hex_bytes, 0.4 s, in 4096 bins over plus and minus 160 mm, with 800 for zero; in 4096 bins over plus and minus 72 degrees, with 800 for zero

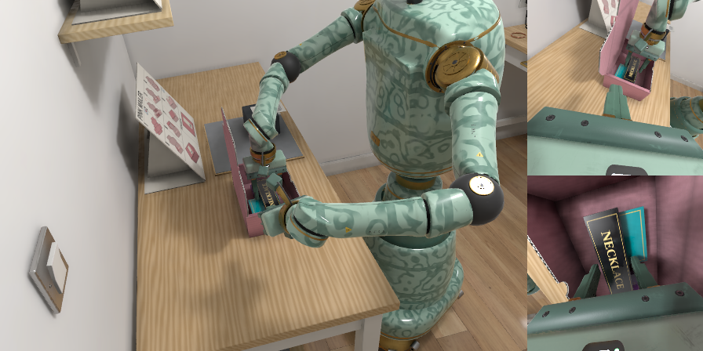R -58 779 954, 0 100 -2, -97 0 -23, 55. L -39 650 729, -37 52 77, 90 -1 44, 0. Base. Camera 819, -5 60 80, 100 9 0

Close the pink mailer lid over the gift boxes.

7348024388008818018DA800800800800800800FFF800800800
